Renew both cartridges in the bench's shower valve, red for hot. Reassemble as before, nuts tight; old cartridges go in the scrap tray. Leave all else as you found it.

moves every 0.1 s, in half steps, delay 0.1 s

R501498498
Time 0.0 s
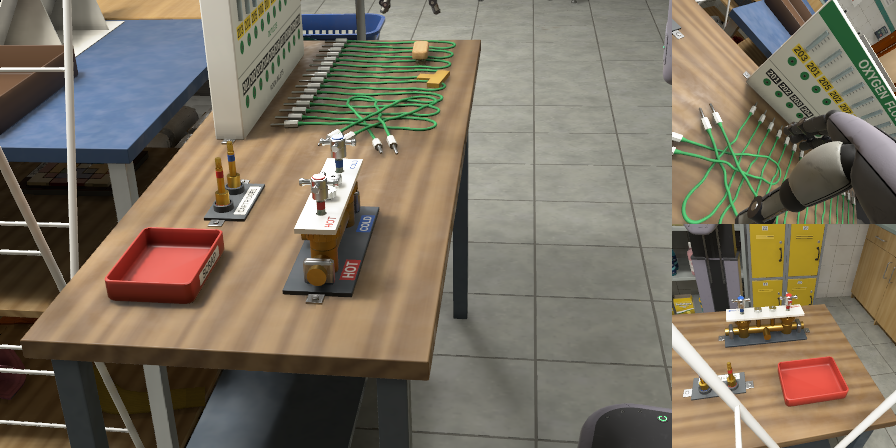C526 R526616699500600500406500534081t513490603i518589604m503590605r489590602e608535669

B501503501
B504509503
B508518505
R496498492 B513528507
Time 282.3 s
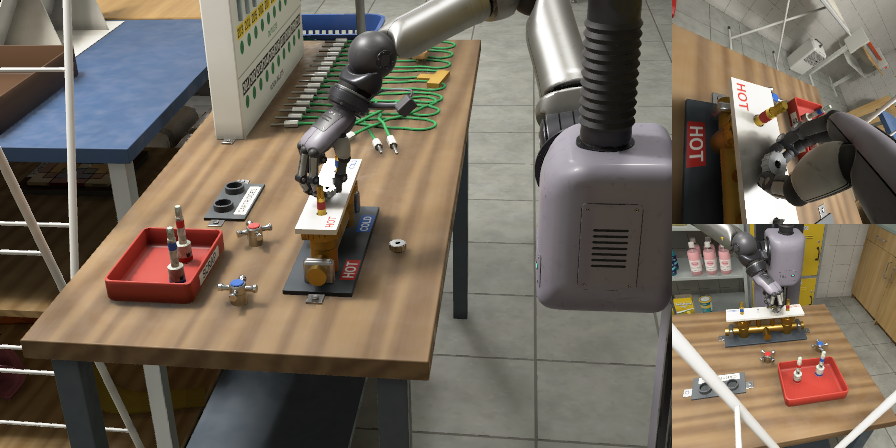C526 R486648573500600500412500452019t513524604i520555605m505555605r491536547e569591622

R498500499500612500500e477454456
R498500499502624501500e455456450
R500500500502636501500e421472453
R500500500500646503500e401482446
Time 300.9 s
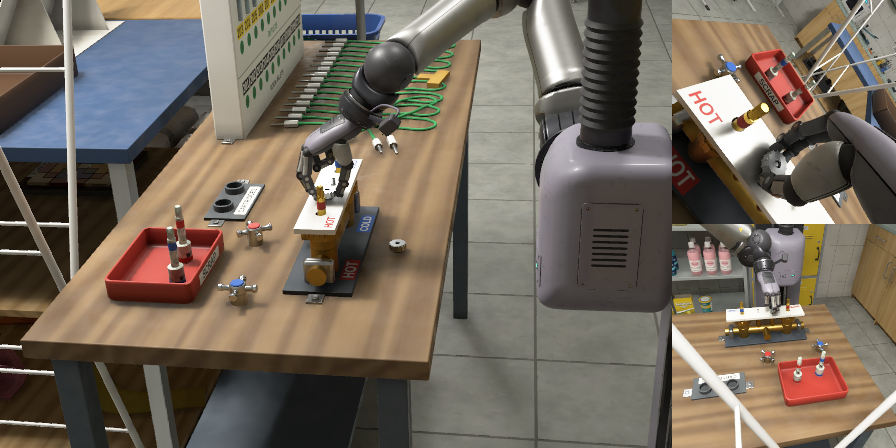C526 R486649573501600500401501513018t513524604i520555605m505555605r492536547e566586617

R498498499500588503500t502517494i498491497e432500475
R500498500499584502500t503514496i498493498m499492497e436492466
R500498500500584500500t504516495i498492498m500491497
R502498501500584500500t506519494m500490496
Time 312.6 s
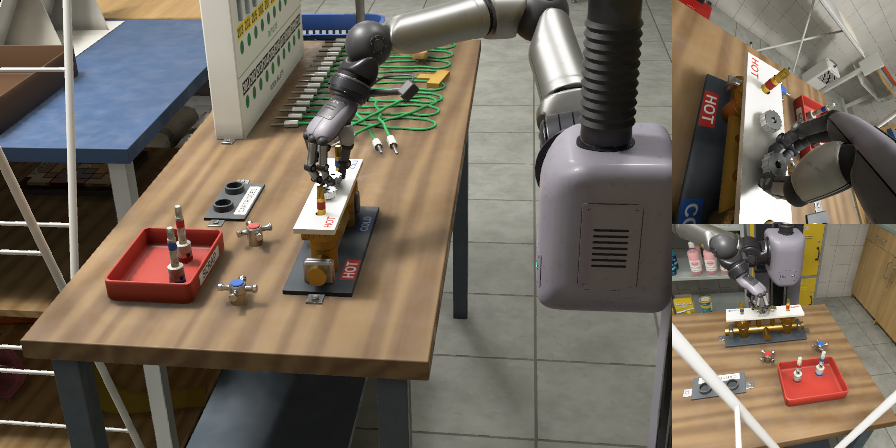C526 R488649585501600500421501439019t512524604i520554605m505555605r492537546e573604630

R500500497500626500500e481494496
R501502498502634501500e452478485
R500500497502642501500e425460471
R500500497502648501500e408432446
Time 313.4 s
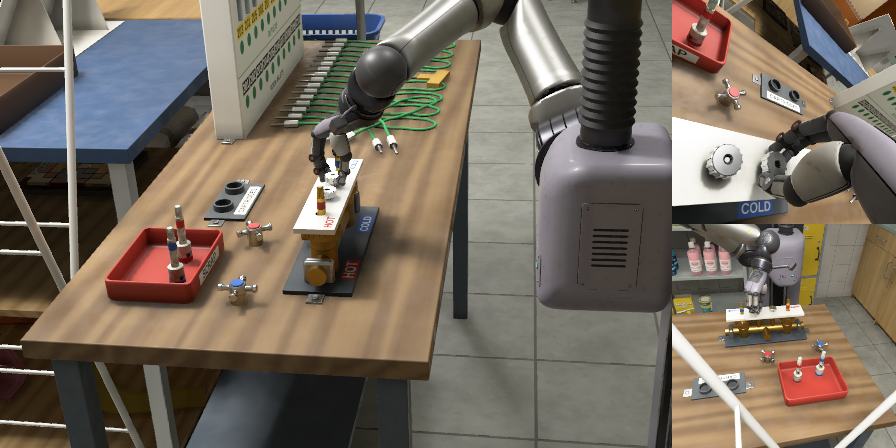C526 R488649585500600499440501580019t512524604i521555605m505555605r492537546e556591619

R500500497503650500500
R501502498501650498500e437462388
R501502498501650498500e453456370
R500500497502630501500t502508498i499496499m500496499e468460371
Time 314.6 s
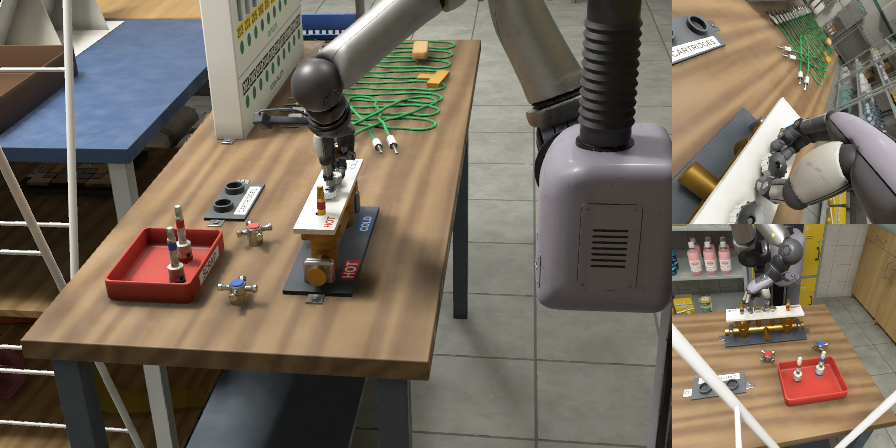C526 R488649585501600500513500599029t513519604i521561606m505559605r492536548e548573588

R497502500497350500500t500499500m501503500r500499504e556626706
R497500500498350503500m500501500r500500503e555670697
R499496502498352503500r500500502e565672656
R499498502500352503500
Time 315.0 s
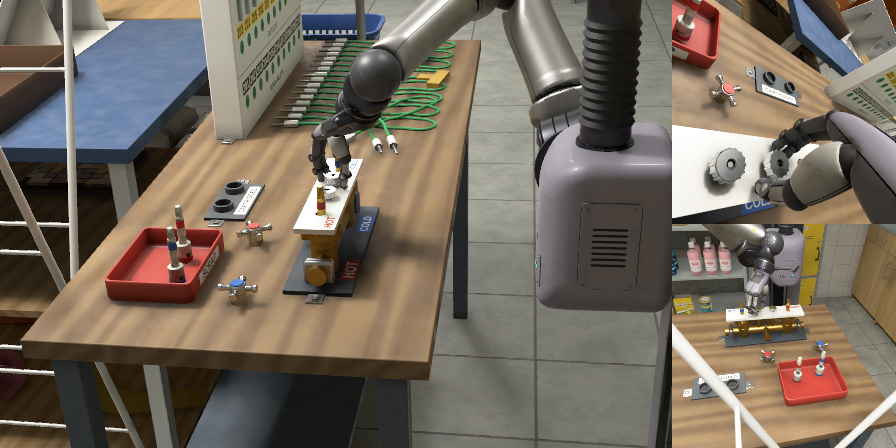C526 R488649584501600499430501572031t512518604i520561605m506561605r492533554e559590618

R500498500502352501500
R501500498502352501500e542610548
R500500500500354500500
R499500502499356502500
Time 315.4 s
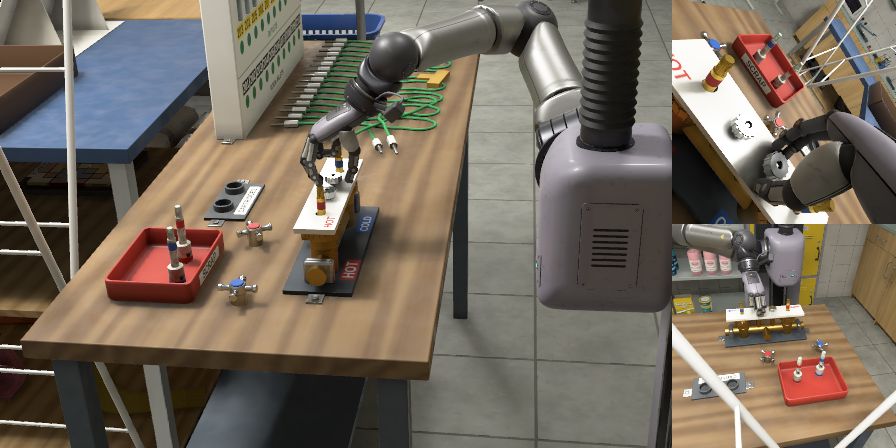C526 R488649584501600500400501493031t512517604i520561605m505561605r492533555e569613634

R499498502499356502500
R498498499499356502500
R498498499499354502500
R498498496499352502500
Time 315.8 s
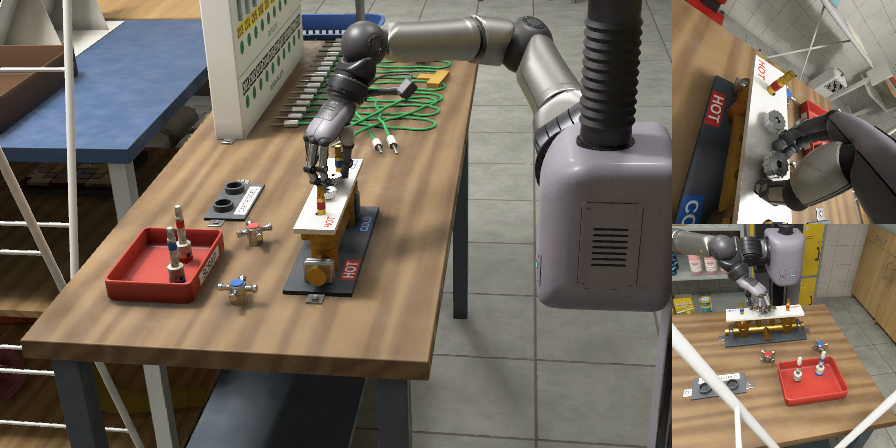C526 R488649585501600501439501421031t512517604i520561605m505561605r492533555e566617635

R498498496496350502500
R499498494497348500500
R502498494497348500500e391484443
R502498494500348500500m501503501
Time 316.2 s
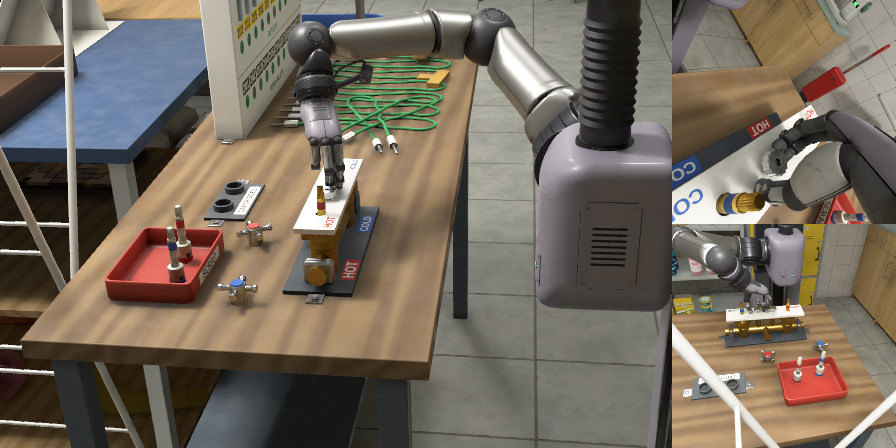C526 R488649585500600500521500402030t512517604i520561605m505559605r492533555e550611628

R501498496500350500500m500501500e413478432
R500498497500362500500t500505500i500494500m500495500e435456429
R502498497500404500500e465454445
R503498500500450500500t500505500i500494500m500495500
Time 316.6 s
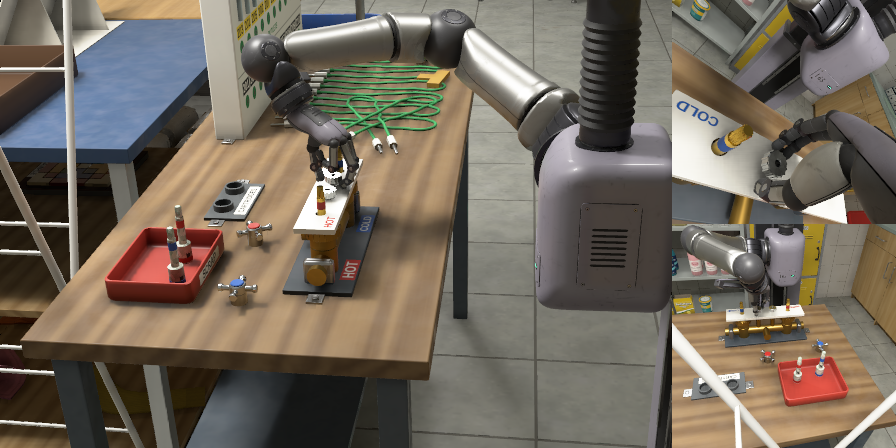C526 R488649585500600500589500454030t512518604i520560606m505561605r492533555e534607617

R503498500t500504500i500499500m500495500
Rt500502499i500498499m500499499
Rt501506499i500496499m500498499r500501499
Rt501509497i499495498m500497498r500500497
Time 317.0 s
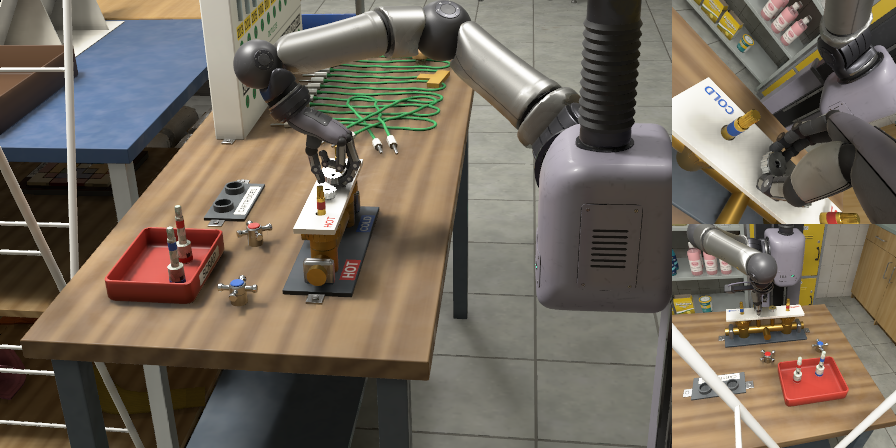C526 R488649585500600499597500475022t512522604i520556605m505556605r492533555e532604613

Rt501510498i499495499m500496499
R501498498502510501500i499494499m500495499r500500498e505486496
R501498498502552501500r500500498e524480508
R501498498502600501500r500500498
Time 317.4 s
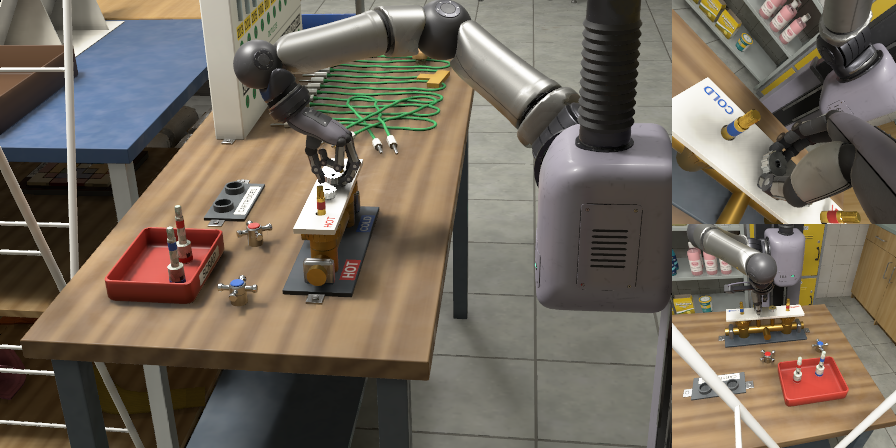C526 R488649585500600500596500471020t512523604i520555605m505555605r492534552e533603613

R501498498500634500500r500500498
R501498498500648500500
R501498498498650499500t503510497r500500498
R501500498500650500500t503512497i499494498m499495498e613514559
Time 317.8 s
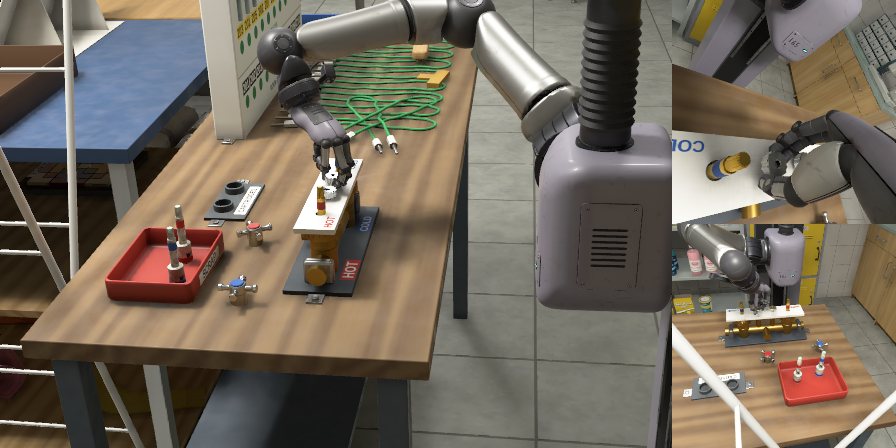C526 R488649585500600501550501413019t511523604i520555605m506555605r492534550e542601619

R501500498500650500500t503513496i499493498m499494497r500501498
R501498498500646500500t503513496
R501498496499634502500
R501498496499620502500r500501499e582498510
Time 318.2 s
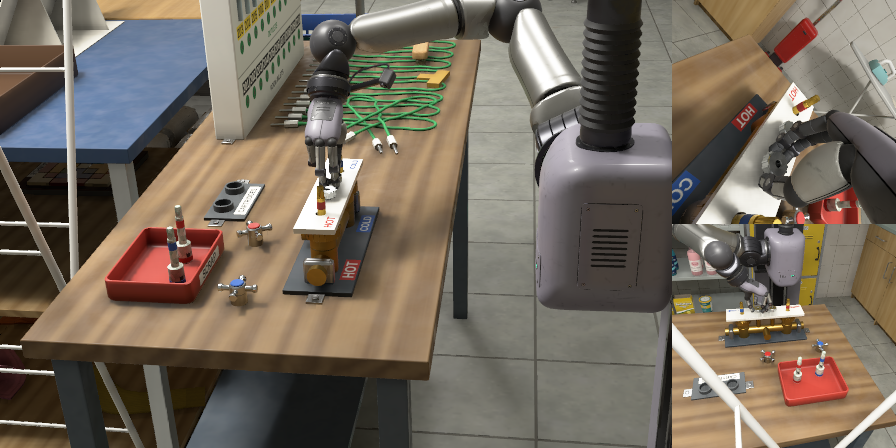C526 R488649585501600501465501406019t512524604i520555605m505555605r492535548e561603628

R501500496499612502500
R501498496500610500500
R500498497500610500500
R500498497502616501500e501510506
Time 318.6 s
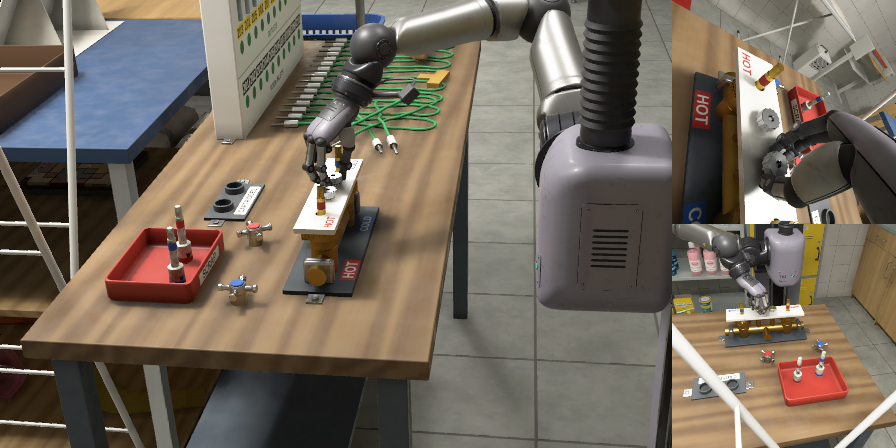C526 R488649585501600500415501448019t511523604i520554605m505555605r492535547e573604630

R500498497502624501500e479488495
R500498497502634501500e449476485
R498498499502644501500t505513497r500501500e419462472
R498498499502648501500e404440448
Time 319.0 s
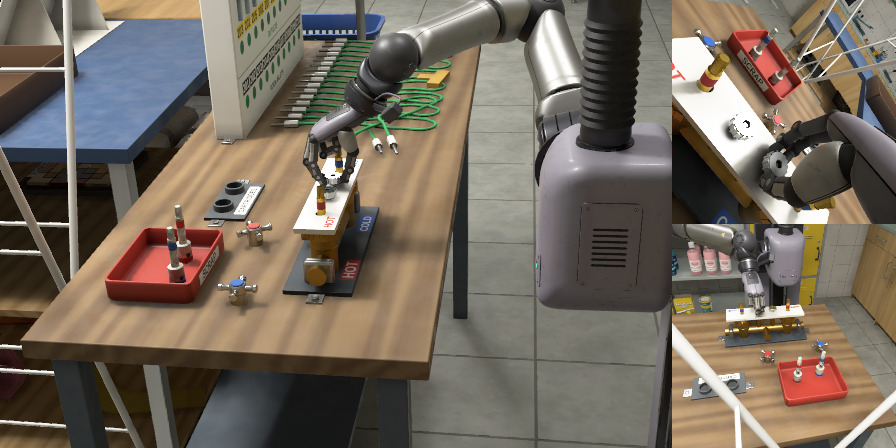C526 R488649585501600499404501529019t511524604i520555605m505555605r492536547e567602629

R500498497504650501500
R500498497503650500500
R500498497503652500500
R500498497503652500500
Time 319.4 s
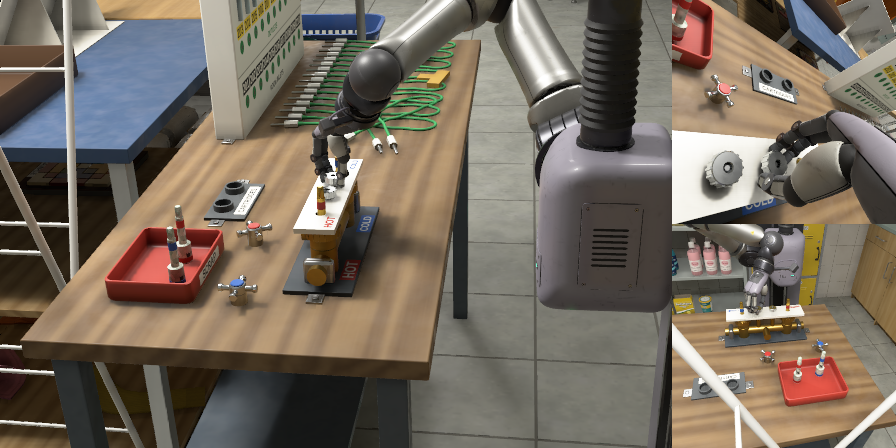C526 R488649585500600499451501587019t513523604i520555605m505554604r492536547e555592619

R500500497504652498500e424456393
R500500497504650495500e440452375
R501498498502650497500e452450357
R500498497503628500500t502508498i499496499m500498499e465460367
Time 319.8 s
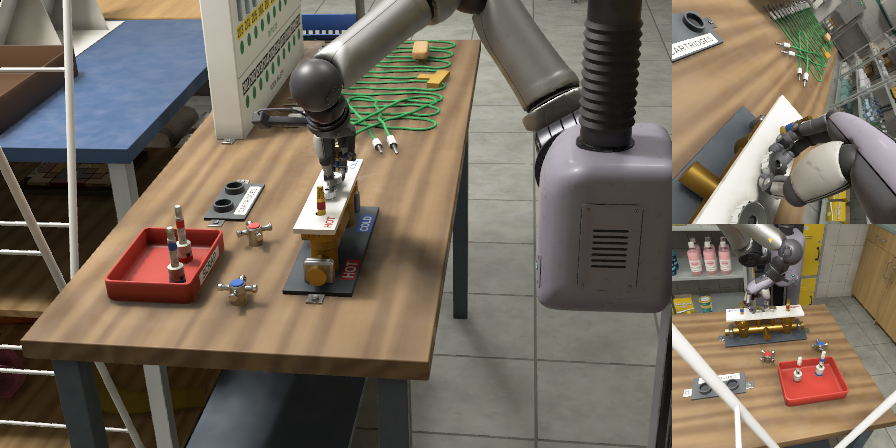C526 R488649585500600499536500593019t513523604i520554605m505554604r492536547e542583601

R500496497502582501500t500501500i500499500m500500501e481476407
R500498497502514501500t500499500i500502500m500502500e502480442
R501498498500442500500t500497500i500503500m500502500
R501498498500390500500t501496500i500504500m500503500e552476517
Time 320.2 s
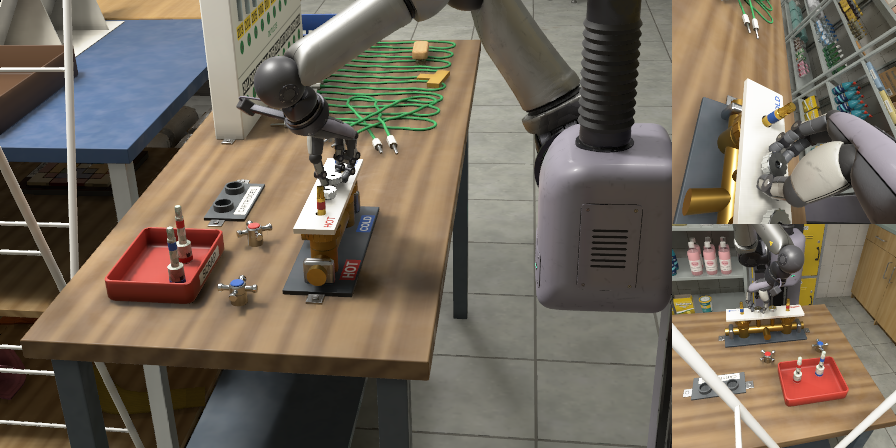C526 R488649585500600500570500571022t512521605i520556605m505556605r492536547e539577583

R501498498500362500500t500496500i500505500m500505500r500499502e570478550
R501498498500352500500r500499504
R501500498500350500500r500499504e581514610
R498500496500348500500r500499505e570564664
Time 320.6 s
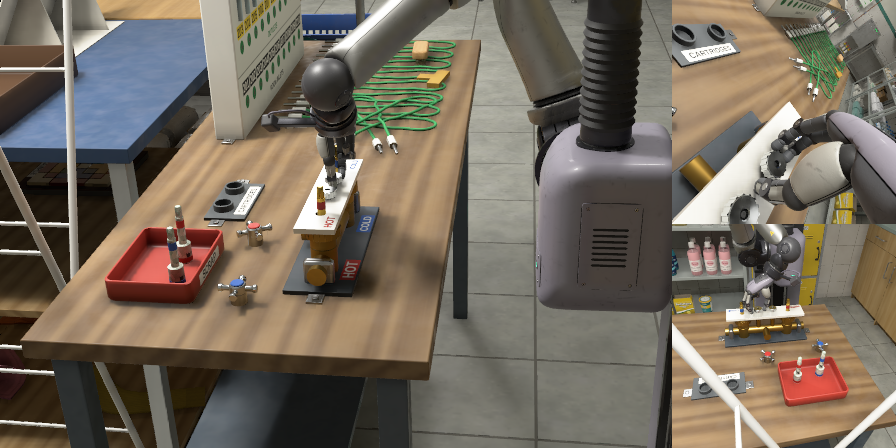C526 R489649584500600500500500600029t512518605i520561605m503557604r492535550e549573588

R494502501498348499500m501505501r500499504e558626707
R497500500497350500500m501502501r500499504e551672702
R500498500499352502500e557686664
R499498502500354503500m501500500e559674616
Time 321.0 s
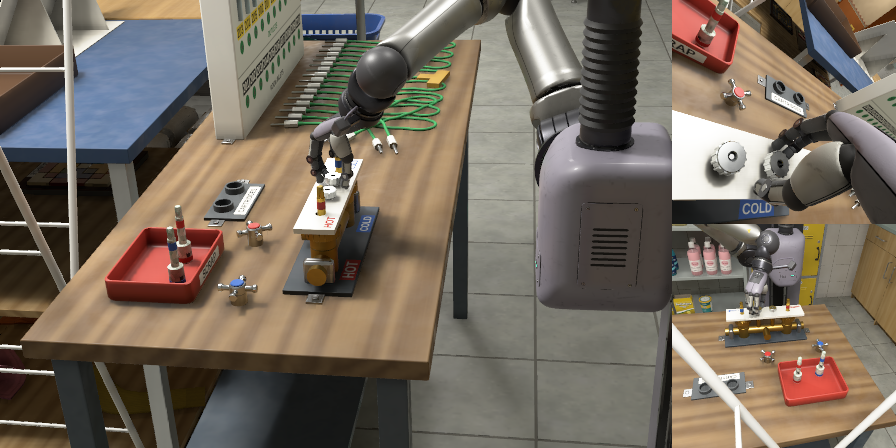C526 R488649584501600499421501562032t512517605i520561605m505562605r492534555e560589618

R499498502500356503500
R500500503500358503500
R500500500500358500500
R500498500499358502500
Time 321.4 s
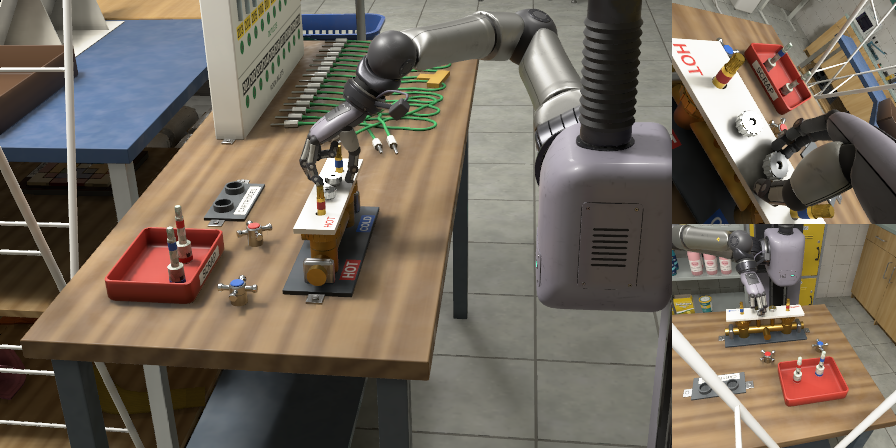C526 R488649585501600500402501482032t512517605i520561605m506561605r492534556e569614634

R498498499499356502500
R498498499499356502500
R498498499499354502500
R500498497499352502500
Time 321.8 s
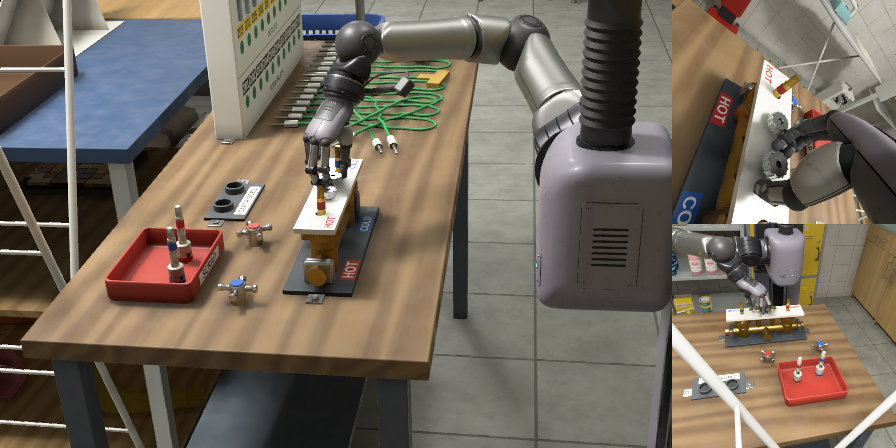C526 R488649585501600501457501410032t512517605i520561605m506561605r492534556e563615634

R498498496499350502500
R499498494499348502500e387480451
R502500494497348500500
R502500494498348499500m500503501
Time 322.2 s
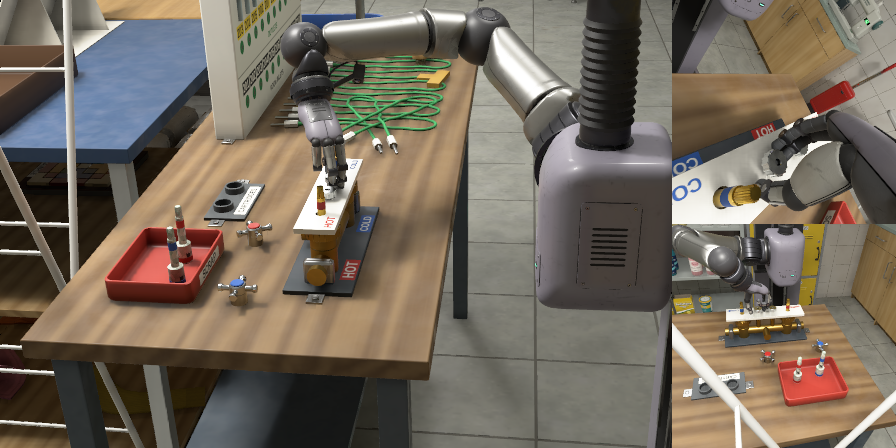C526 R488649585500600500532500405031t512517605i520561605m505560605r492534556e550611628

R502500497500348500500e413474432
R501498496500360500500t500506500i500495500m500495500e437452427
R502498497500404500500e464452444
R501498498501450498500i500495500m500494500
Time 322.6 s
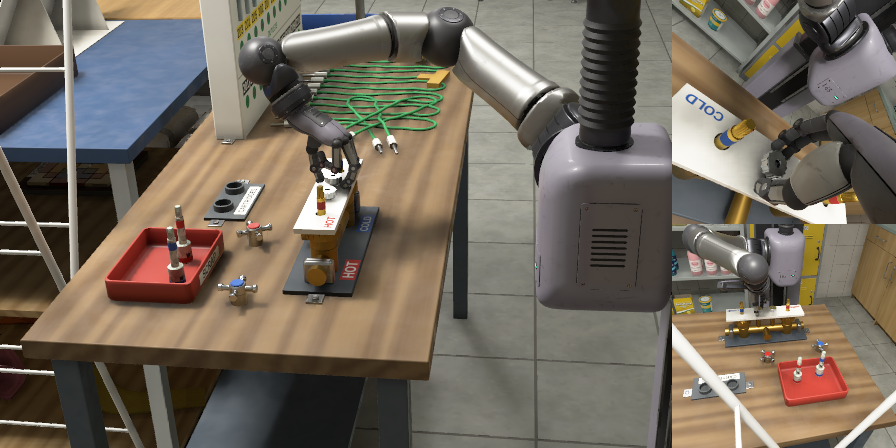C526 R488649584500600500593500462027t513519605i520559605m505559605r492534556e534607617

Rt500505500i500495500m500495500
Rt500501500i500499500m500499500
R501498498t501507498i499497499m500498499r500500499
Rt501512496i499495498m500496497r500500497
Rt502515496i499493498m500494497
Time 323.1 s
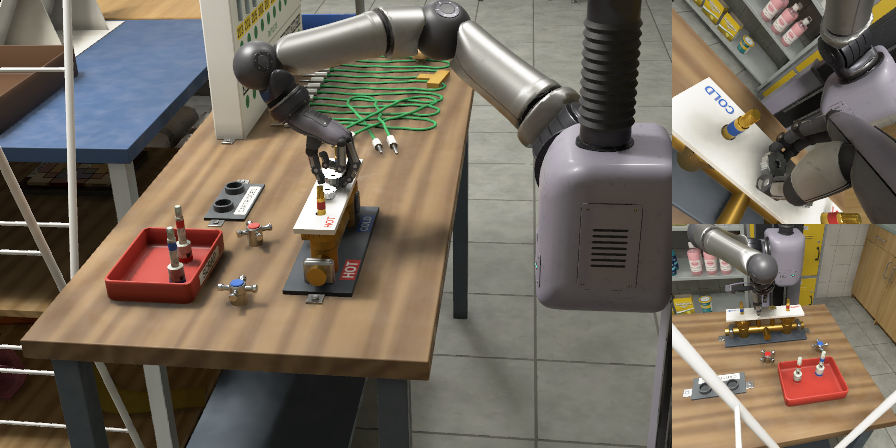C526 R488649585501600500597499475021t512522605i520556606m505556606r492534555e532603613

R501498498500512500500t502516495i499492498m499493497e506490499
R501498498500554503500t502517494i498491497m499492497r500500498e526480509
R501498498500600503500t502518494r500500498
R502498497502634501500t502519494i498490497m500491497r500500498
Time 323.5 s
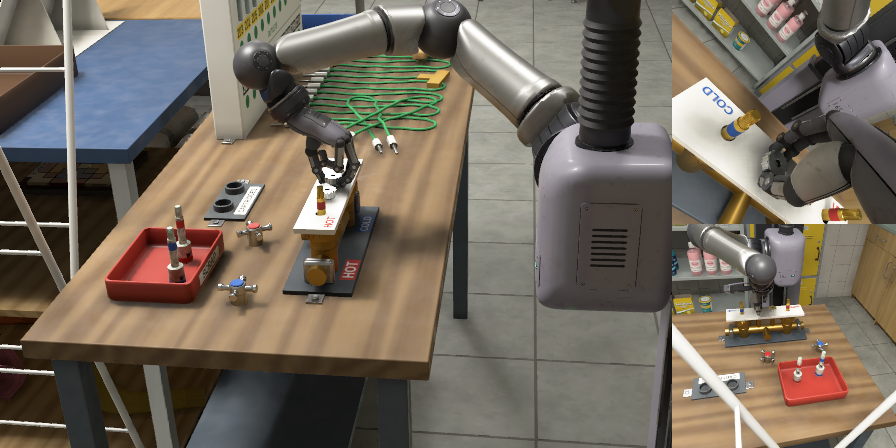C526 R488649585501600500594500467018t512524604i520555605m505555605r492534552e533602613

R502498497500646500500r500500498
R502498497498650499500
R501498498498650499500r500500498e613518562
R501498498500650500500
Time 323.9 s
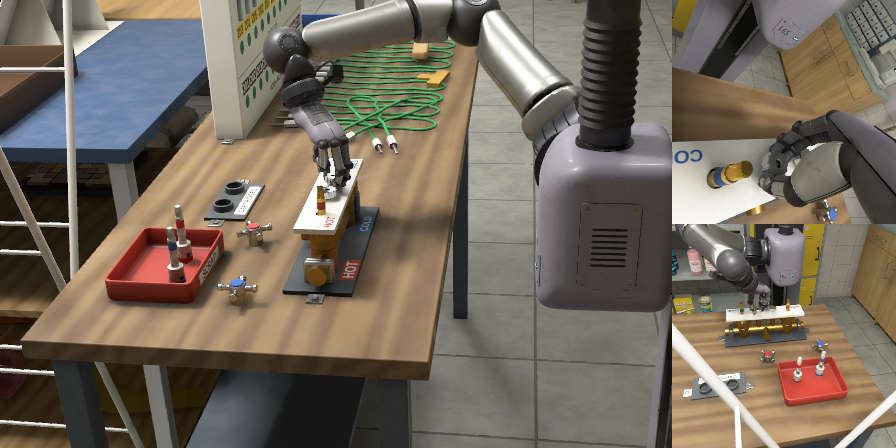C526 R488649585500600501540501408018t512524604i520555605m505554605r492534550e547601622

R500498497500646500500
R501498496499632502500r500501499
R501498496499618502500e580494508
R501498496499608502500e558516512
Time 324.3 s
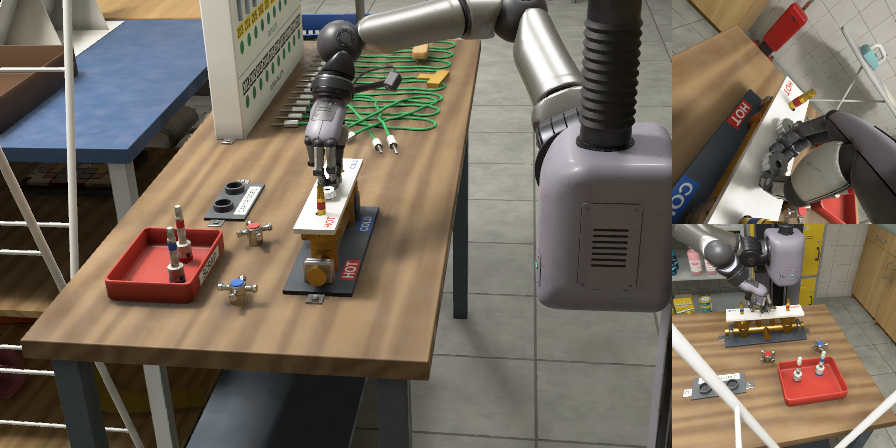C526 R488649585500600501457501410018t511524604i520555605m505555605r492534548e566603629

R500498497500608500500
R500498497500610500500t504519494r500501499
R500498497500616500500e504508505
R500498497500624500500e479490495
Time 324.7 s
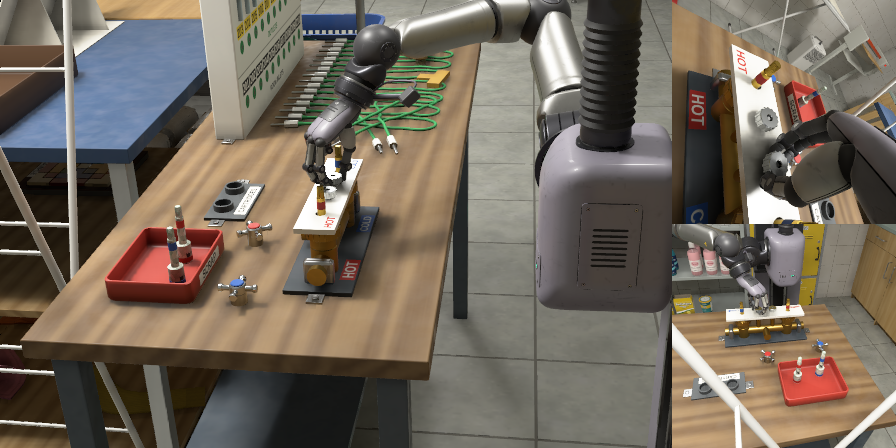C526 R488649585501600500412501453018t510524604i520554605m505555605r492535548e574606631

R498498499502634501500e451476487
R498498499502642501500e421464473
R498498499502648501500e405442451
R498498499502650501500
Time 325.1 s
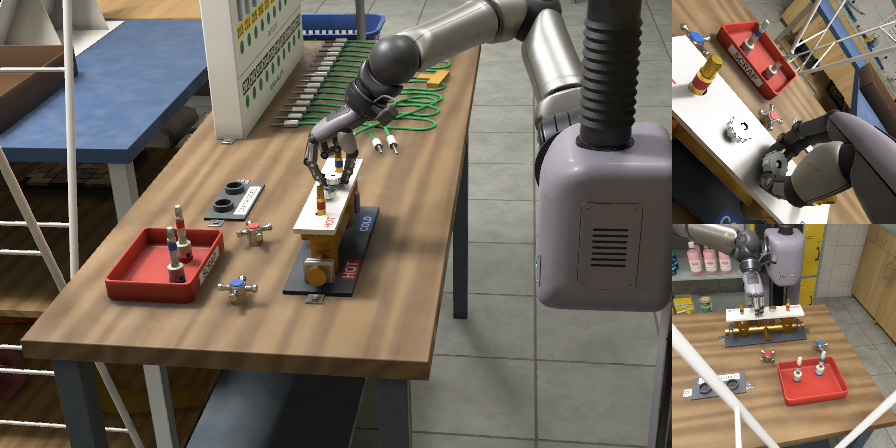C526 R488649585501600499404501526018t511524604i520555605m505555605r492536547e568603629

R498498499502652501500
R500498497503652500500
R500498497503650500500t505519493
R501500498503650500500e426456397
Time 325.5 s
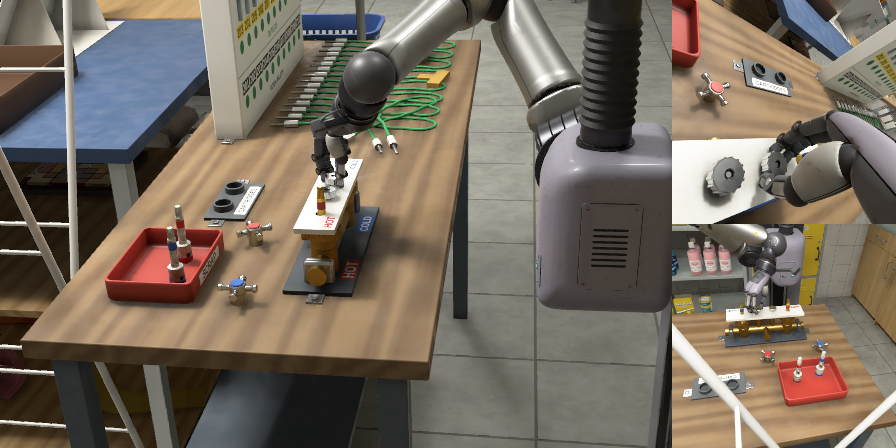C526 R488649585500600499460501591018t512524604i520555605m505554605r492536547e551589615

R501500498503650500500e442452382
R501500498503650500500e456450362
R500498497502630501500t502512497i499494499m500495498e468458366
R500498497500584503500t500502500i500499500m500499500e482474406
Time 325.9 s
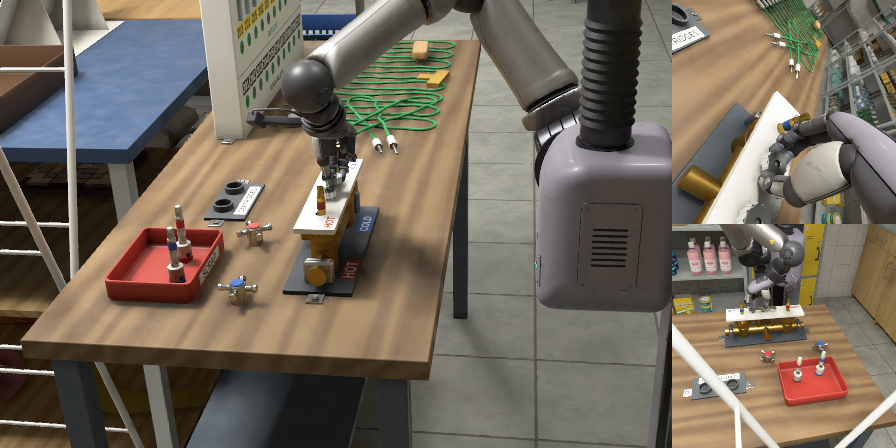C526 R488649585501600500545499589018t513524604i520555605m505554605r492536547e540581595

R500498500500520503500t500499500i500501500m500501500e502480442
R500498500499448502500t500498500i500502500m500502500
R501498498500394500500t501497500i500503500m500503500e553476516
R501498498500364500500t500496500i500505500m500505500r500499501
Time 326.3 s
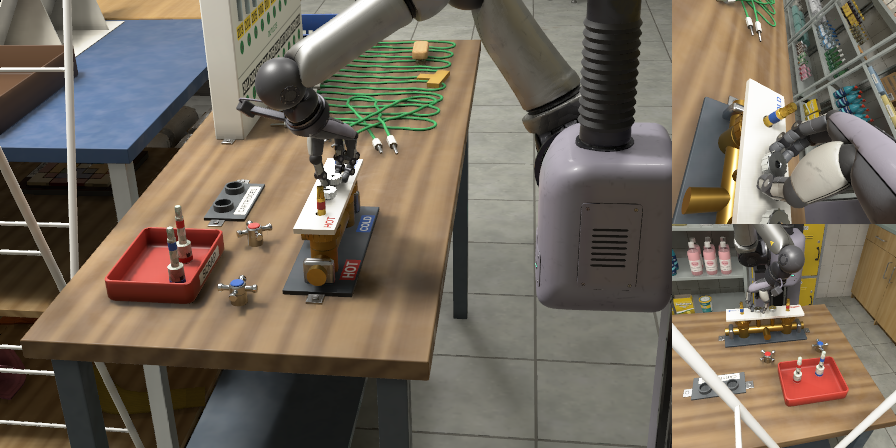C526 R488649585500600500567500574022t512521604i520556605m505556605r492536547e539576582

R501498498500352500500t500496500m500505500r500499504e581486568
R501500498500350500500m500503500e582508606
R500500497500348500500t500499500r500499505e572558663
R497502500498350499500m501504500r500499504e560618704
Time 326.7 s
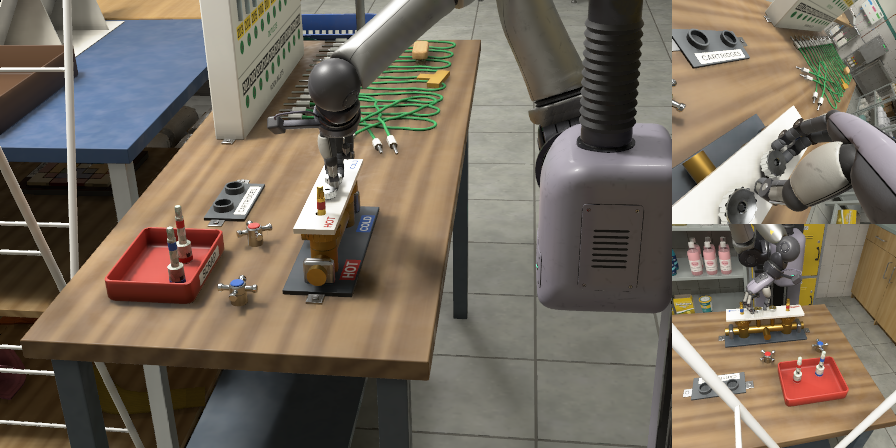C526 R488649584500600500491500600029t513518604i520561605m504558605r492535550e552573592

R498500499497350500500m501501500r500499504e554670706
R500500500499352502500e559684668
R499500502499354502500e562676623
R499500502499356502500
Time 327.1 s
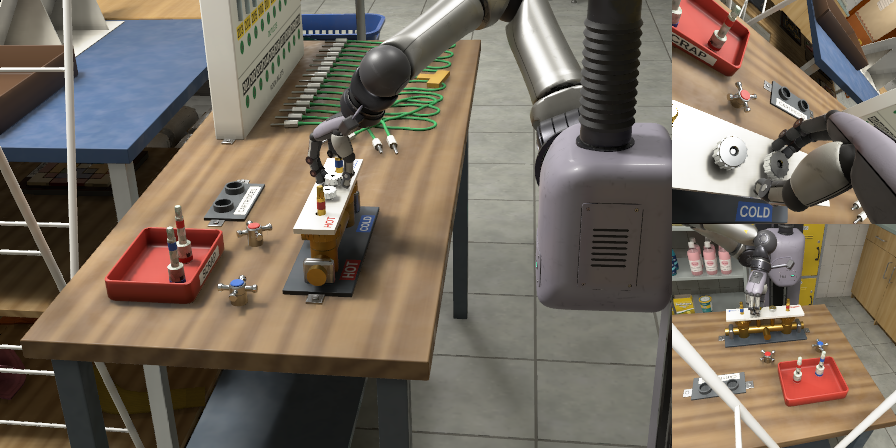C526 R488649584501600499416501555031t512517604i520561605m506562605r492534555e562596624

R500500500499356502500
R500500500500358503500m499500500
R500500500500358503500
R497500500500358503500
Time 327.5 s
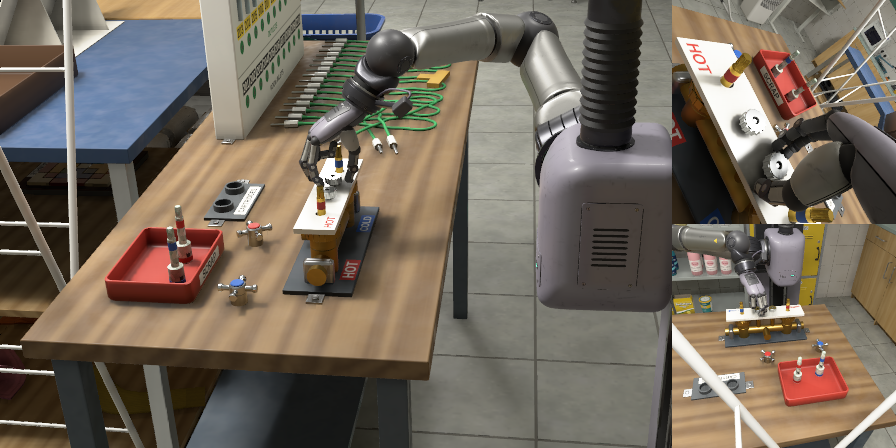C526 R488649585501600500407501464031t512517604i520561605m505561605r492534555e570618635

R498500499500356500500
R498500499500354500500
R500498497500350500500m501500500
R500498497499348502500
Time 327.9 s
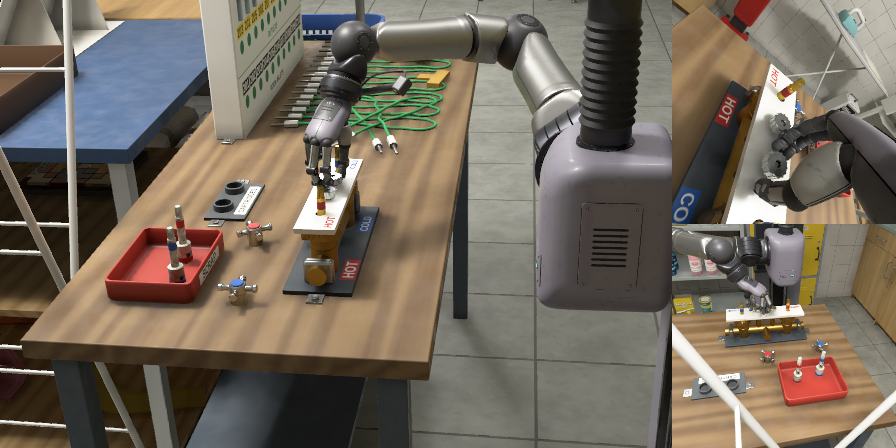C526 R488649585501600501455501411031t512517604i520561605m505561605r492534555e564615634

R501498496497348500500e387476451
R502500494498348499500m501503501
R502500494500348500500m500504501
R501500496500350500500m500501500
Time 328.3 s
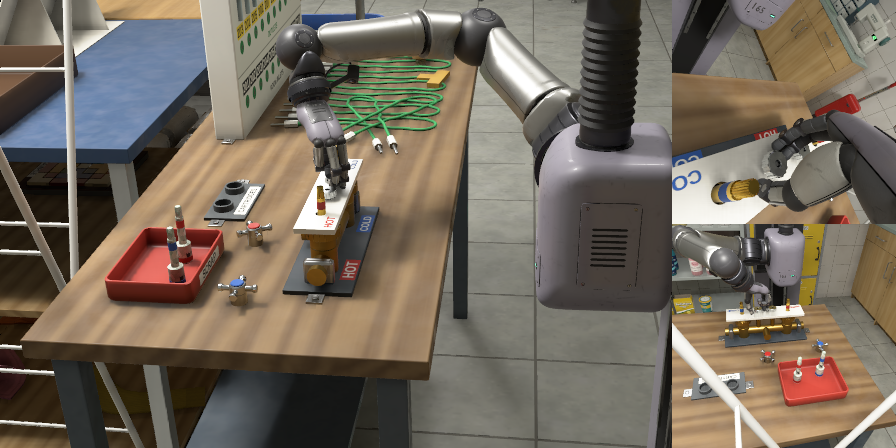C526 R488649585500600500550500414031t513517604i520561605m506561605r492534555e541610624

R501498496500358500500t500504500i500496500m500496500e431458428
R500498497501398498500t500505500i500495500m500495500e460454442
R501498498i500495500m500495500
R503498500500482500500t500504500i500495500m500495500
